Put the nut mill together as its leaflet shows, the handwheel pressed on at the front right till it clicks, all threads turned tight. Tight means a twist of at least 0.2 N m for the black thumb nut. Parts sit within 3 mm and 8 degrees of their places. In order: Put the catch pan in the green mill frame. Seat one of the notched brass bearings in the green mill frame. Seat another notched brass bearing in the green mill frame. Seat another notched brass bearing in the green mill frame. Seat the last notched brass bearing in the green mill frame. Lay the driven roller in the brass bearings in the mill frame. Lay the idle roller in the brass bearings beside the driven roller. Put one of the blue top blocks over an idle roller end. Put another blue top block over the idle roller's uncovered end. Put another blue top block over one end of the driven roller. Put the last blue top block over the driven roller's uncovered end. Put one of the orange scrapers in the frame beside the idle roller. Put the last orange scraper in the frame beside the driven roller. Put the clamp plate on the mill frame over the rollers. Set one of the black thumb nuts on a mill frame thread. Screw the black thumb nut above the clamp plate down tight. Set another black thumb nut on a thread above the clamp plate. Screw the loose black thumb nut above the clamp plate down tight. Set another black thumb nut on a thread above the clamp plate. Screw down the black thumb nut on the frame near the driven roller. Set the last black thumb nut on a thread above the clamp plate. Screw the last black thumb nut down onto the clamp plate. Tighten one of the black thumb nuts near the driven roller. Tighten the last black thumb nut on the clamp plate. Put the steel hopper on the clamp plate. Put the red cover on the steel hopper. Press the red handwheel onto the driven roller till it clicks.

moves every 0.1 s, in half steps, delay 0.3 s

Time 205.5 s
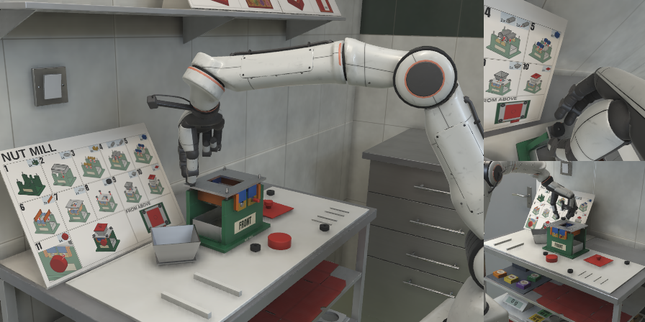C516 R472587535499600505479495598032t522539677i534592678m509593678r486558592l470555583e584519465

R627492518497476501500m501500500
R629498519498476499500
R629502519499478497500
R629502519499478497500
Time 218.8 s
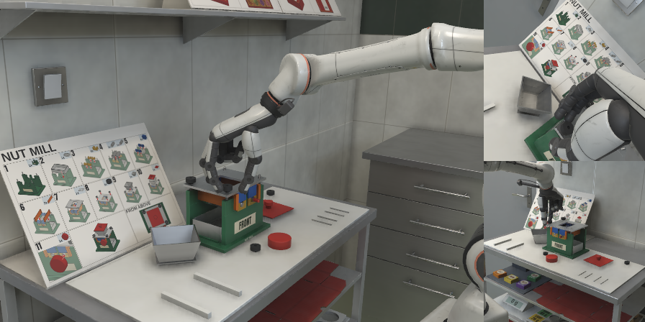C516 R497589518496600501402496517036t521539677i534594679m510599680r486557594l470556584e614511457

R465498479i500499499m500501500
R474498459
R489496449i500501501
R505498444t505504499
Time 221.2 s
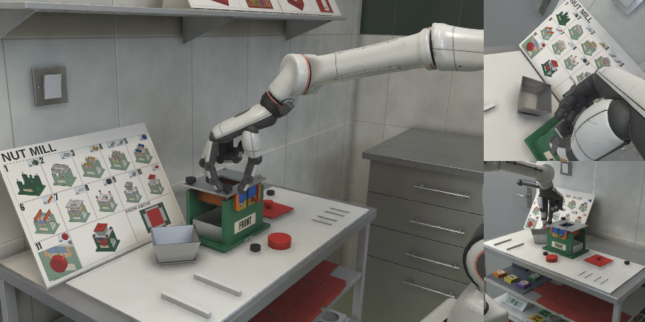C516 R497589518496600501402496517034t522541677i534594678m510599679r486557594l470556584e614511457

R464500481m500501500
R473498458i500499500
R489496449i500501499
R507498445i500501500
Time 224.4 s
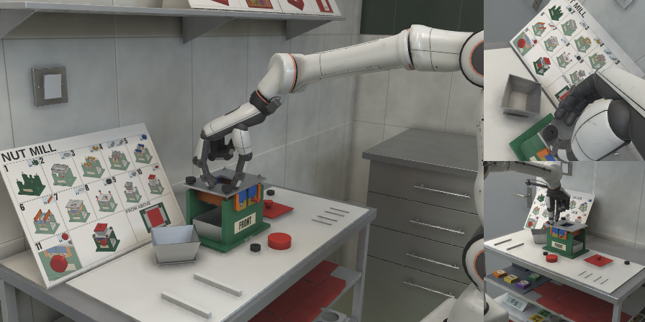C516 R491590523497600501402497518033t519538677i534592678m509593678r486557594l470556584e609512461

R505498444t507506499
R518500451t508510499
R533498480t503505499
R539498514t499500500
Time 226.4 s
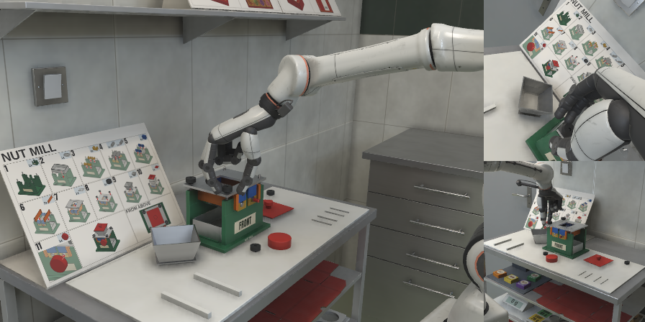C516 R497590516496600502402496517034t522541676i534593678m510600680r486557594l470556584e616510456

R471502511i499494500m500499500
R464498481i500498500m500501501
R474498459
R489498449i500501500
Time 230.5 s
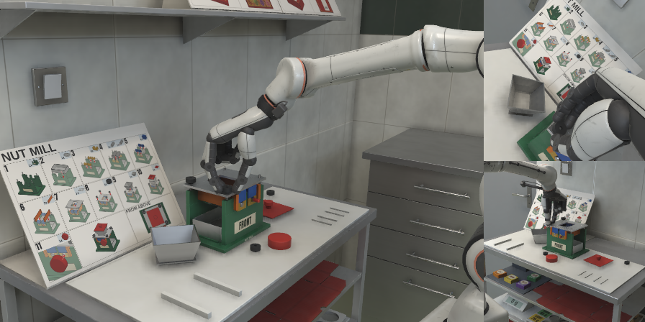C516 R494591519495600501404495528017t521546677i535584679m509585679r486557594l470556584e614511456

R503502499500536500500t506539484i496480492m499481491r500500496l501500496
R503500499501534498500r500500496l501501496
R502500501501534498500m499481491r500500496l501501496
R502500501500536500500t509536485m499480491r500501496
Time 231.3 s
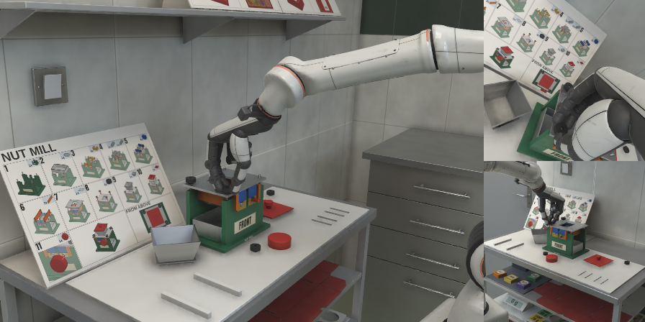C516 R494591519496600504431495572013t517549676i535581678m509585678r486558585l470557577e616510454

R502500501500534500500
R504500501501522498500
Rt515538484m498479490r499502498l500501499
R504500501498504499500
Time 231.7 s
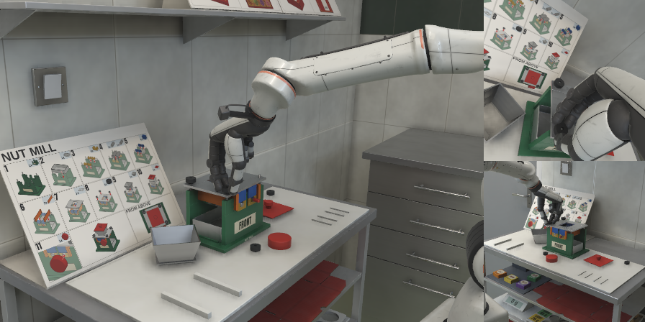C516 R493591519497600504450494587013t516549676i535580677m510585678r486559581l469558573e613511455

hold
Rt517538484r500501499
hold
R504500501498504499500
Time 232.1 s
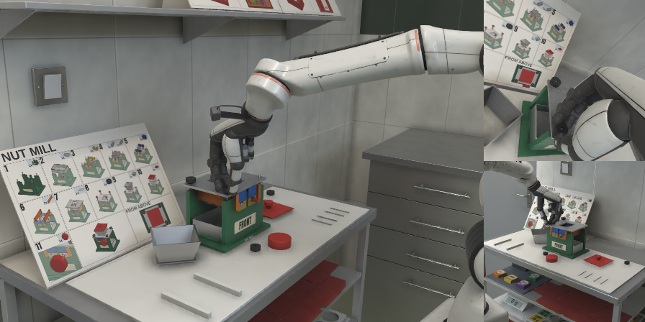C516 R493591519498600505453495588012t515549676i535580677m510585678r486560579l469560572e612511455

R504500501497518501500t518538484i495483493
R504500501497532501500
R504500501498540499500t520539483m498478489
R504500501498538499500
R506500502498524499500t522539483m497476489
R508500501498512499500t510536484m497475488
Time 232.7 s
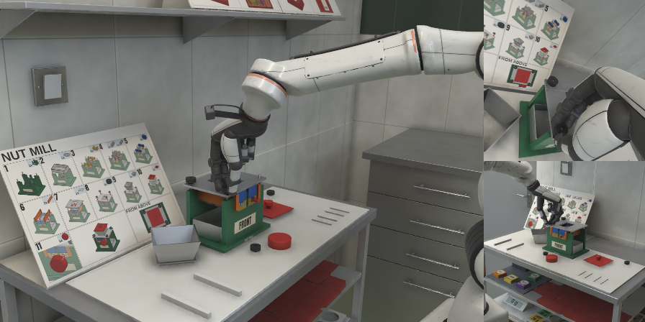C516 R493591519498600505466495594013t514549676i535580677m510586678r486561579l469559572e608511456

Rt492526489i497485494m498479491
R513500494498502499500t490521491
Rt494520492
R512502496t493509496i497490496m500488494r500499502l501499502
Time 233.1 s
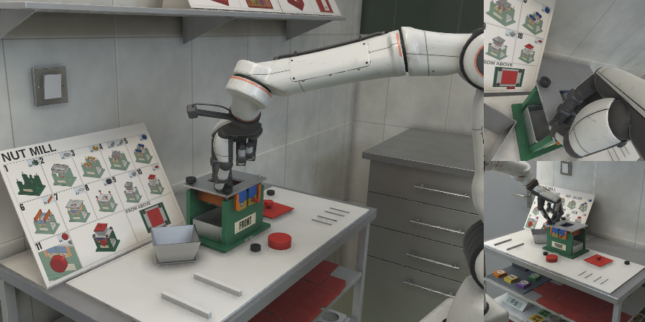C516 R492591520498600505480494598000t537564671i533578677m507583677r486561579l469559572e604512457

Rt490490502i499503499m501500498r500497509l501498505
Rt488477505i501512501m501508500l502495509
Rt486474506i501513501m501510500l501497509
Rt484470507m501509501r500500503
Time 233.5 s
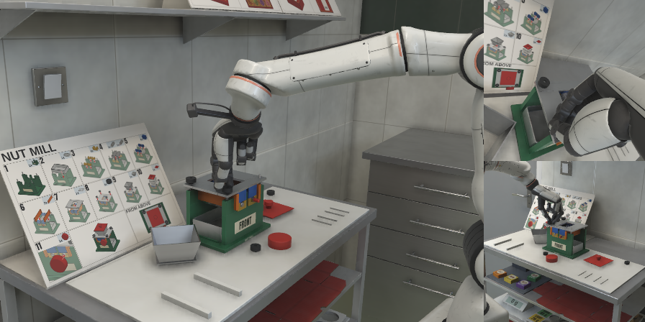C516 R492591520498600505480494598000t537564671i533579677m508583678r486560580l469559573e604512457

Rt483478503m500503500r500500503l500501504
Rt494495500r500500503
Rt500504499r500500503
Rt503507500r500500503
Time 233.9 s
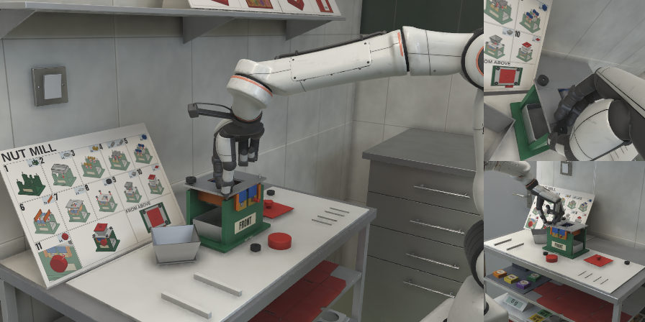C516 R494591519499600505480495598034t523537677i534592678m509593678r486558589l470555583e605512457

R503498499t503505500r500499502
Rm501500501
R503496499
R503492499500496500500
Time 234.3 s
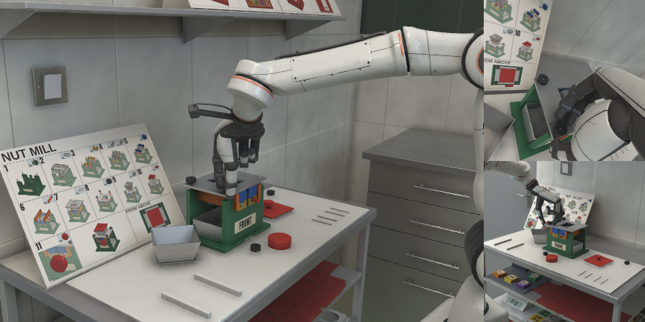C516 R494591519499600505480495598033t520538677i534592678m509593677r486558593l470556585e605512457

R503488499500492500500
R504488499500476500500
R504494499500458500500
R506496502499444502500
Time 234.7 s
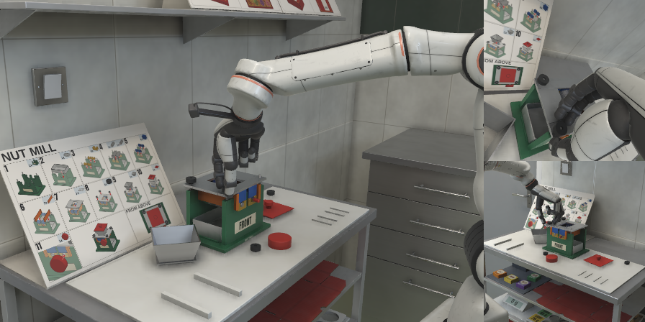C516 R494591519499600505478495597032t521540677i534592678m510593678r486557594l470556585e606512456

R506498502499438502500
R506496502499440502500
R506498502499448502500
R506498502501452503500
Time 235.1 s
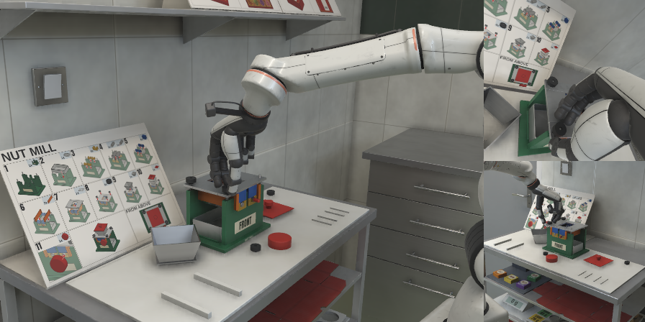C516 R494590518498600504447496585032t521540677i534592678m510593678r486557594l470556585e614511455

R506498502499454502500
R503498503499456504500
R502500505499456504500
R503500503499456502500
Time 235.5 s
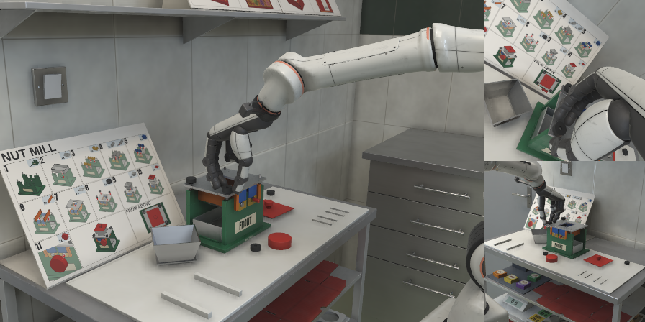C516 R494590518497600503419496558032t521540677i534592678m510593678r486557594l470556585e617510454

R503500503499454502500
R503500503499452502500
R501500503497454501500
R501500503497460501500
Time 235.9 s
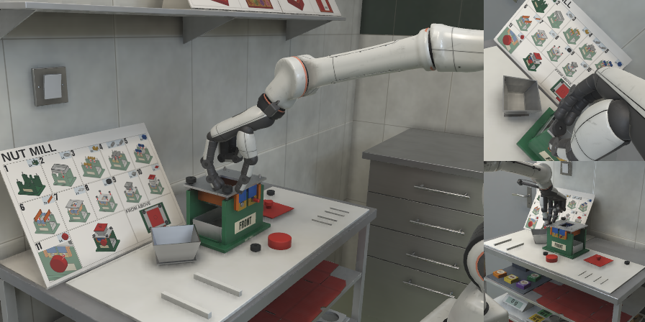C516 R495590519496600502404496528032t521540677i534592678m510593678r486557594l470556585e614511457

R501500503497470501500
R502498501497484501500
hold
R502498501500500500500
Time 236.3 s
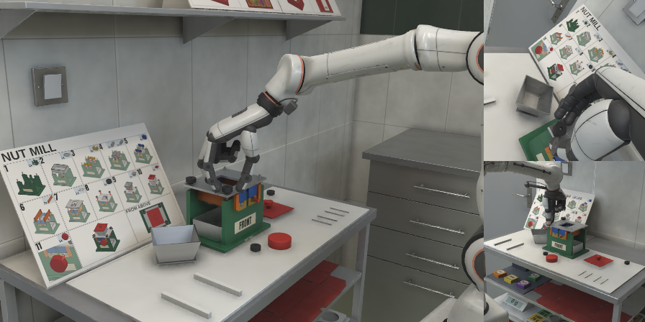C516 R494591519495600501400495497032t521540677i534592678m510593678r486557594l470556585e610511461

hold
hold
R504500501t500505500i500495500m499494500
R504504501t500506500
R504504501499500497500t500506500i500494500m500494500
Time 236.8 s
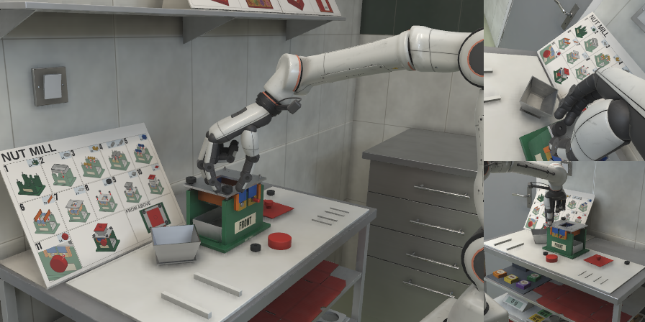C516 R494591519495600500400495492032t521540677i534592678m510593678r486557594l470556585e609512462

R504502501499502497500t500505500i500494500m500494500
R503502499500514500500t500505500i500499500m500494500
R505502498500524500500t500505499m500499499
R505502498500528500500t501507498i499494498m500496498
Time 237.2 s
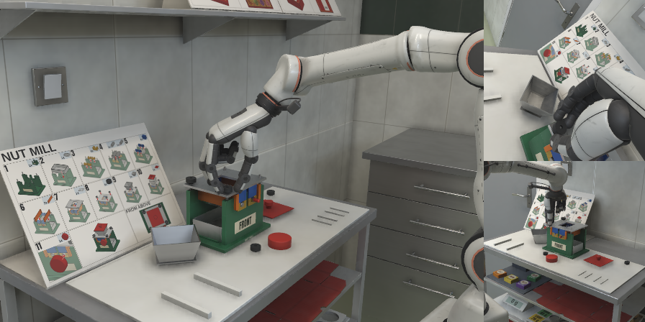C516 R494591520496600499400496493019t522546677i534587679m509587679r486557594l470556585e608512462

R503502497500530500500t503521493i497486496m499488495r500501497l501500497
R503502497500532500500t505534486i496480493m499481491r500500496l501500496
R503502499501532498500t507538484i496479492m499479490r500500496
R504502499501530498500r500500496l501501496
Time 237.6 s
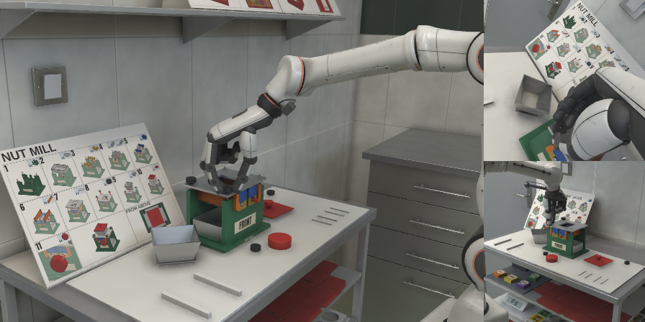C516 R494591519496600500401496512016t520549676i534586678m509586678r486557593l470556584e612511459

R504502499500528500500t510537484r500500496
R504500499500518500500t512537484i496481493m497478490r500501496l501501497
Rr500501496l500501497
hold
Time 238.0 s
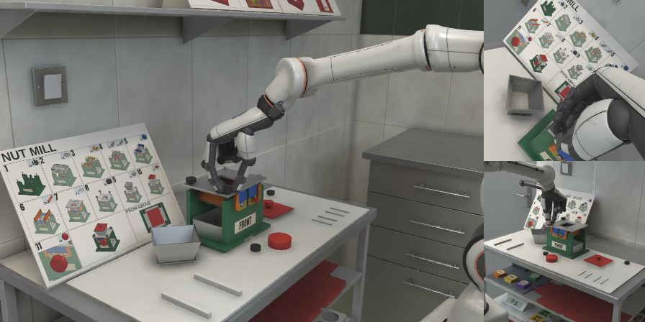C516 R494591519496600501406496533013t516550676i535583678m511586678r486557587l470557579e615511456

Rt515537484r499501496l500501497
R504500501500504500500
R504500501500508500500t515537484i495481492r499501497l500501497
R503500499500514500500
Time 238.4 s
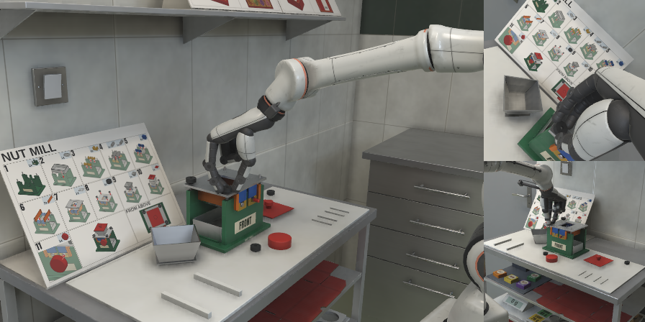C516 R494591519496600501407496536012t515551676i535583678m507585678r486558583l470558576e616510456

R501500498500516500500t514536485i494478492m501483492r500502498l500501498
R501500498501514498500
R501500496499514497500t515536484r500502499
R501500496498516499500
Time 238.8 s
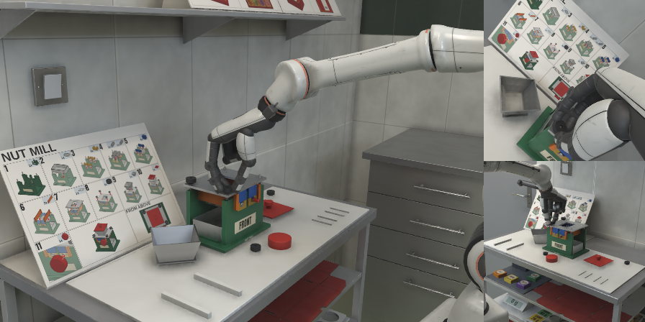C516 R495591519495600502410495543011t517551675i536584678m507582677r486559580l469559573e616510455

R501500496500516500500t516537484i494478491
R501500496500516500500
R501500496501516498500
R501500496501516498500t518537484i494478491
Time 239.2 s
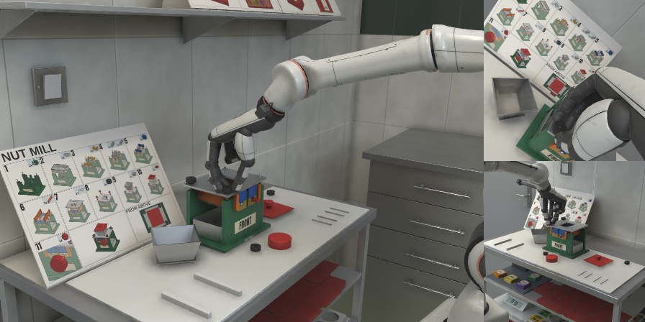C516 R495591519496600502415496552011t516551676i536584678m509582677r486560580l469560572e617510454

R501500496500514500500
R501500496498514499500
R501500496498516499500t520538484m498481491
R501500498498518499500
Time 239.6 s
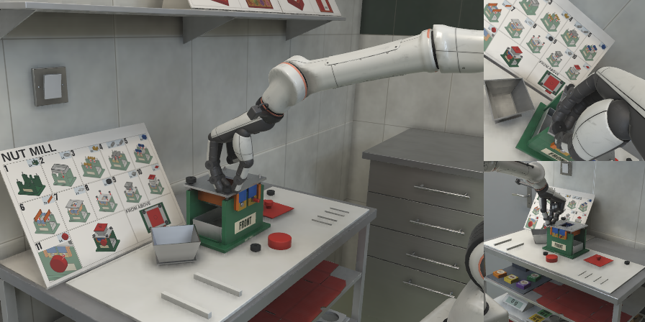C516 R495591519496600503420495560012t516551676i535584678m509583678r486560580l469560572e617510454

R501500498500516500500
R503502499500516500500
R503500499500516500500
R502500501498516499500
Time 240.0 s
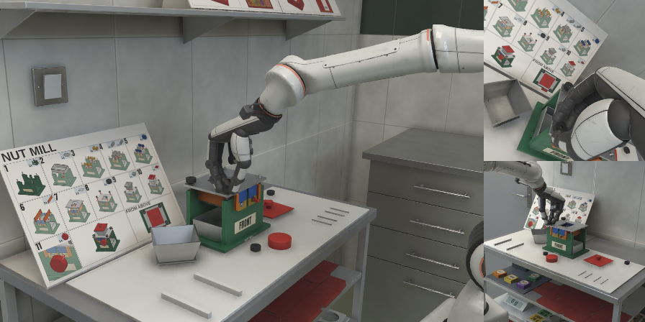C516 R494591519497600503427496568012t522550676i535583678m508584678r486560580l469560572e617510454

R502502501498518499500
R502502501500516500500
R504500501500512500500
hold
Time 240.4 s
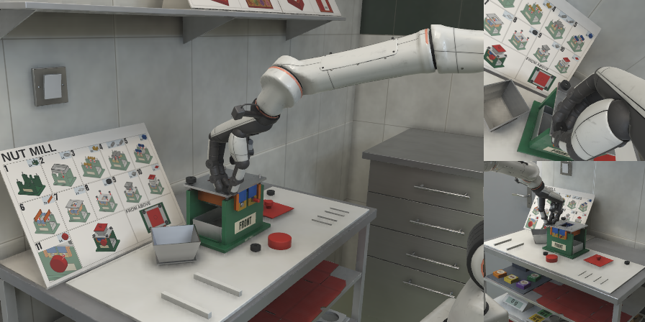C516 R494591519497600503434496575012t521550676i535582678m508585678r486560580l469560572e616510454

hold
R504500501498508499500
R504500501498512499500
R504500501500512500500
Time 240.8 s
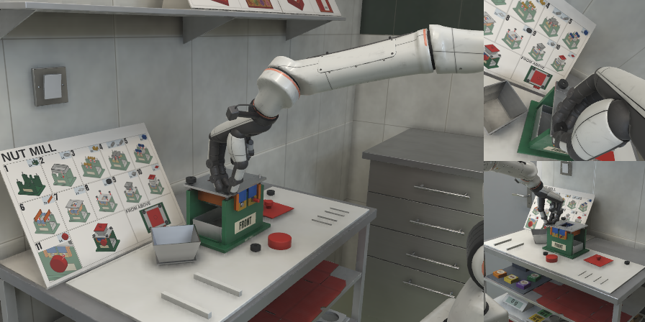C516 R494591518497600504437495577012t520550676i535582678m508585678r486560580l469560572e615510454

R504500501499512502500
R503500503497514501500
R503500503498514499500
R506502502498514499500t519538483m499478489
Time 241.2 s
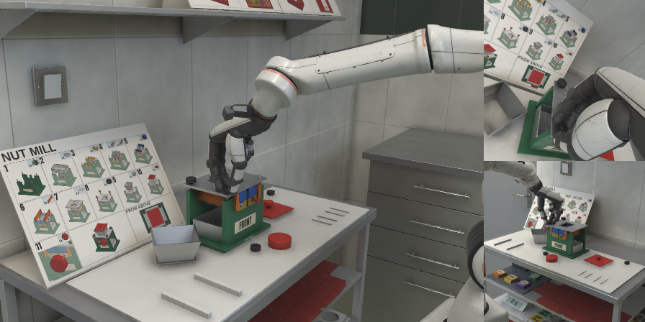C516 R494591518497600504441495581012t519550676i535582678m508586678r486560580l469560572e615511455

R506502502499514502500
R506502502500514500500
R505500504498514499500
R507500505498514499500t504533485i495481492m500475488
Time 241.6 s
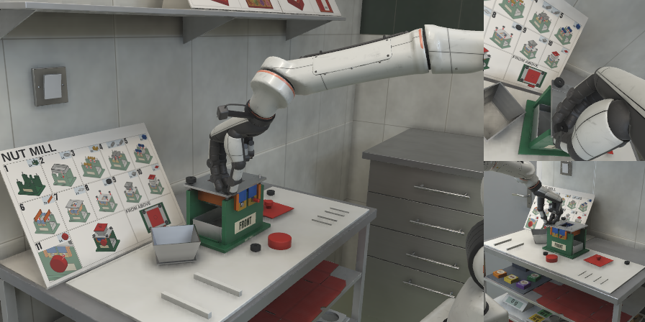C516 R494591518497600504447495585012t518550676i535581677m507586678r486560580l469560572e613511455

R511498500498512499500t489522490i497485494m501480492
R511500500500512500500
R513500500500512500500m501480491
R511502500498512499500t490523489i497484493m499478490
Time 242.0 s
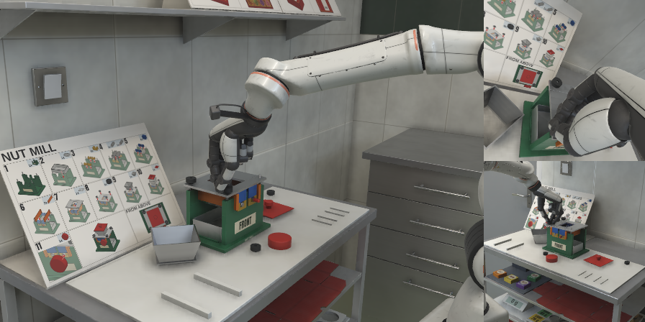C516 R493591519497600504454496589000t537564672i533579677m507584678r486560580l469560572e611511455

R511502500498512499500
R511502500499512497500
R511502500499512497500t490524489i496484494
R511502500498512499500
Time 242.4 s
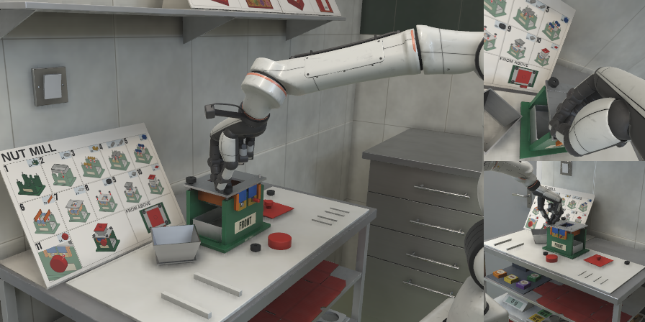C516 R493591519497600504460495592000t537564672i534579677m509585678r486560580l469560572e610511456

R513502498498510499500
R513502498499508497500i496483493
hold
Rm499476489
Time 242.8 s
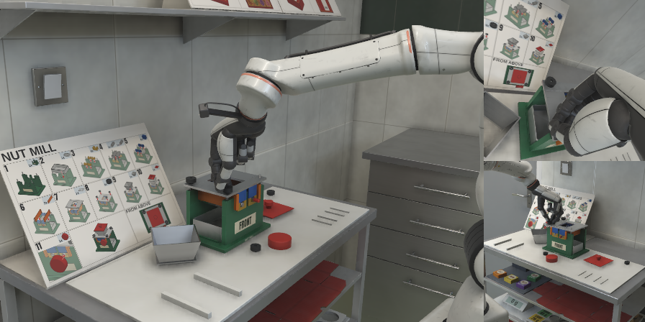C516 R493591519497600504467495594000t536564672i534579677m509585679r486560580l469560572e609511456

hold
Rt493523489m498477489
Rt494513494i498490495m498484492r500499502l501499502
Rt490492501i499503499m499497496r500498505l501497506
Rt488478505i501513501m501506499r500497511l502495509
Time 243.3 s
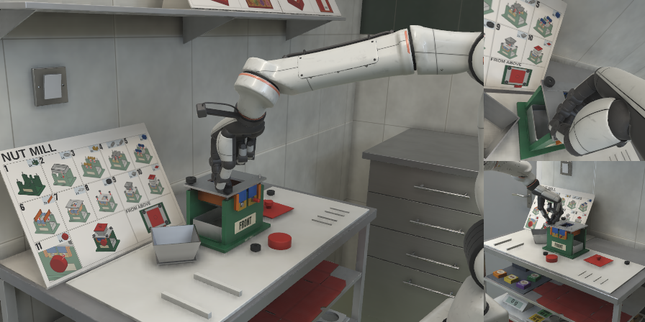C516 R493591519498600504468496595000t536564672i533579677m510586679r486560580l469560572e608511456

Rt486475505i501513501m500507499r500498507l501497509
Rt484475505i500512501m500506500
Rt490488501i500504500r500500503l500501504
Rt497499500m500503500
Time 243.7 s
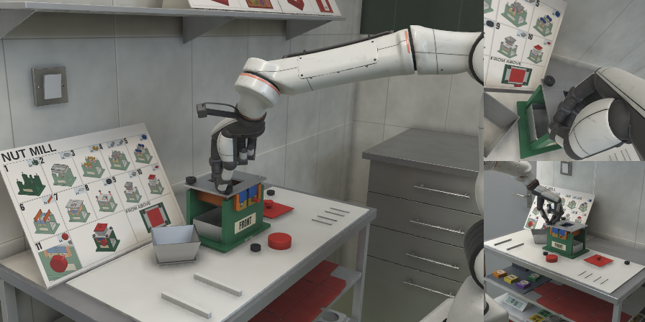C516 R494591518499600504469496595022t528547676i534589678m509590678r486557589l470555581e608511456

Rt501504499i500498500r500500503
Rr500500503
Rm500501501r500500502
R502498501t501501500m500500501
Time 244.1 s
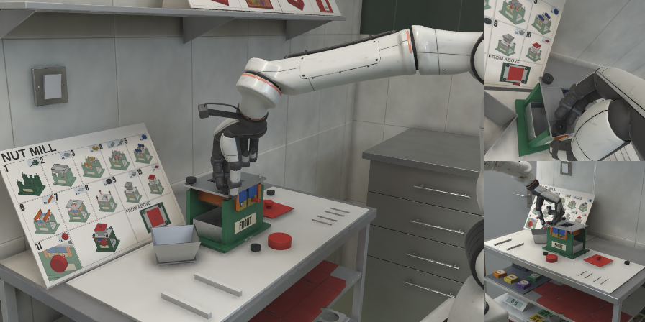C516 R494591518499600504469496595035t520538677i534593678m509594677r486557592l470556585e608511456

R502496501
R502492501500496500500m501499500
R502488501500490500500
R504490501499474502500m500498500
R504496501499456502500
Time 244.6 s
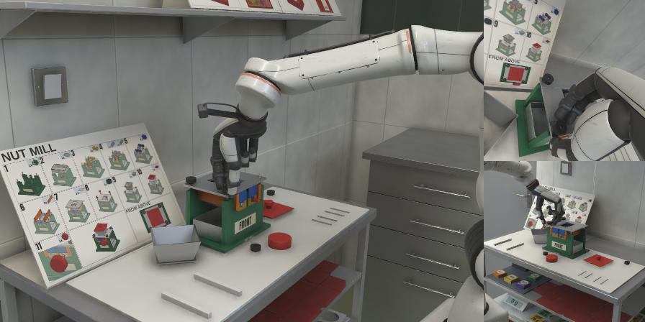C516 R494591518499600504469496595032t521540676i534592678m509595678r486557594l470556585e608511456

R506498502500446500500
R506498502500444500500
R506498502501446503500
R506498502501450504500
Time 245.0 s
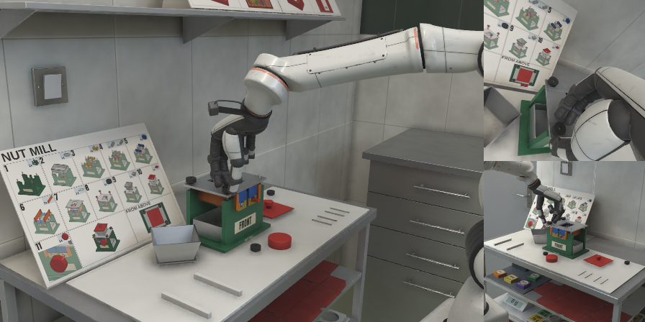C516 R494590519498600503447497585031t521540676i534592678m509593678r486557594l470556585e614511455

R506500502499454502500
R503500503499456502500
R501500503499456502500
R503500503499456502500
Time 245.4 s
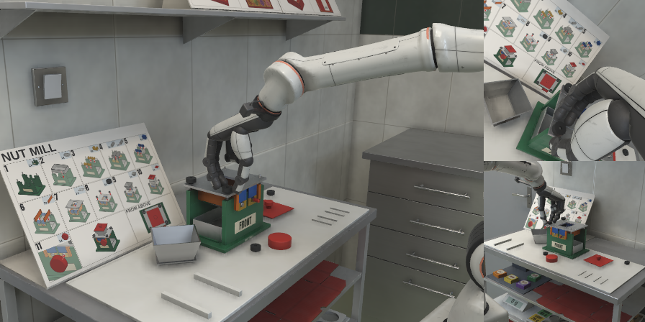C516 R495590519498600503418497558031t521540676i534592678m509593678r486557594l470556585e617510454

R503500503497456501500
R503500503497462501500
R501500503499470502500
R503500499499482502500
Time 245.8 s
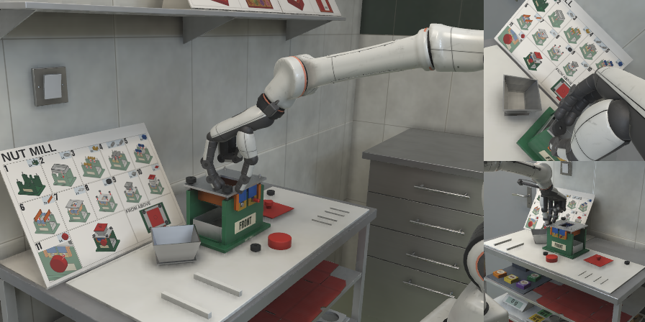C516 R495591519497600502404497528031t521540676i534592678m509593678r486557594l470556585e614511457

hold
hold
R502496501
R502478501
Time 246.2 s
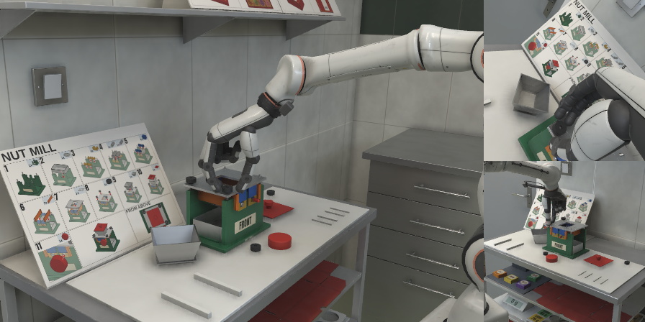C516 R495591519496600501401496509031t521540676i534592678m509593678r486557594l470556585e612511459

R504458506
R515452535
R524458568498500499500
R533478597
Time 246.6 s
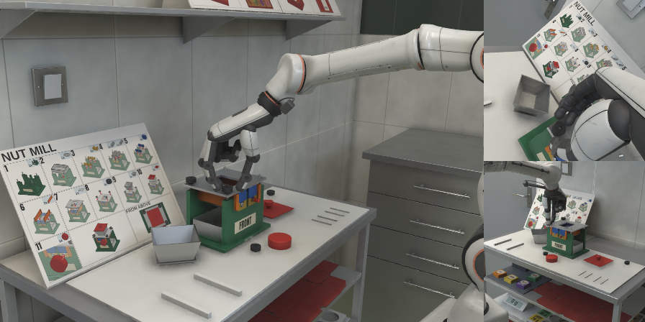C516 R495588519496600501401496510031t521540676i534592678m509593678r486557594l470556585e613511459

R537498609499500497500
R539512616
R537518615
R539520616
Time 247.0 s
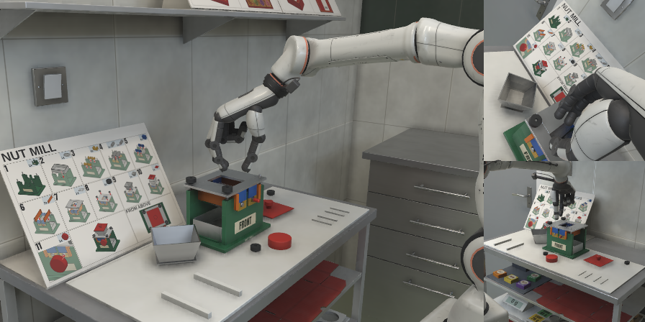C516 R500581535496600500401496510031t521540676i534592678m509593678r486557594l470556585e608512466

R539520614
R538520612503500499500
R538520612
R538520612
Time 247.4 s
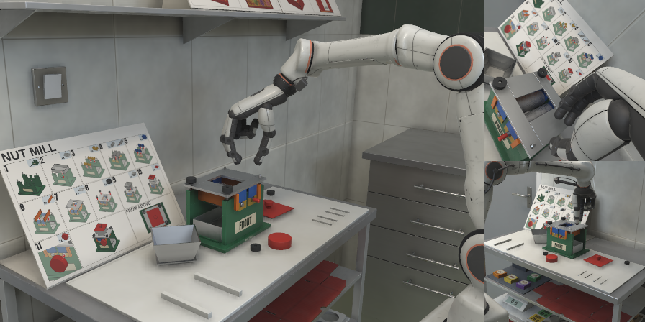C516 R508585560497600499400497509031t521540676i534592678m509593678r486557594l470556585e602517480

R538522612501502498500
R538530612
R536538607503500499500
R533554597503500499500
